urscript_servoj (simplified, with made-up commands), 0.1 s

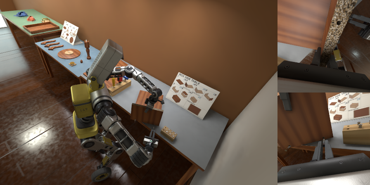R joints 59 67 -120 90 -128 -56 9, 414 -245 764, 61 79 -3, 79 -61 -1, 9. L joints 100 -16 -104 57 -65 93 35, 397 -114 896, -20 14 -97, -59 -81 1, 18. Torso joints 340. Base. Camera -48 -776 1780, 35 66 -66, 91 -39 9
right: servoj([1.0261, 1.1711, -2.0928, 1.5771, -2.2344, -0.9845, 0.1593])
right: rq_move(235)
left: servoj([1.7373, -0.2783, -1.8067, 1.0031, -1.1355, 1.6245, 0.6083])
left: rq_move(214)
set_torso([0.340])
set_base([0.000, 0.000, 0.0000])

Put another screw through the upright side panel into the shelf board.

right: servoj([0.9998, 1.0846, -2.0801, 1.4931, -2.2342, -1.0298, 0.1658])
right: rq_move(237)
left: servoj([1.7399, -0.2808, -1.8078, 1.0018, -1.1375, 1.6278, 0.6096])
left: rq_move(255)
set_base([0.000, 0.000, 0.0002])
